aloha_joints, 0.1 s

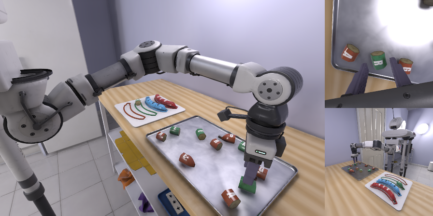R joints -8 109 95 93 72 85 -22, 657 -339 65, 0 1 -100, 88 47 0, 44. Torso joints 569. Base. Camera 326 -458 379, 49 76 -43, 84 -55 -2
[-0.140, 1.895, 1.651, 1.629, 1.252, 1.484, -0.383, 0.40, 0.569, 0.000, 0.000, 0.000]

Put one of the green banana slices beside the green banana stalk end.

[-0.127, 1.891, 1.657, 1.621, 1.257, 1.479, -0.388, 0.40, 0.569, 0.000, 0.000, 0.000]
